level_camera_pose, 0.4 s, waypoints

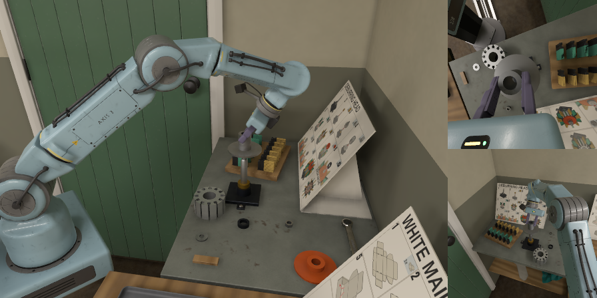R 59 402 844, -55 82 18, 30 0 95, 35. Camera 606, -1 47 88, 100 1 0
R515600461445582518530500595035

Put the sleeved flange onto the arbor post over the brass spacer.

R514612461445582517530500595000
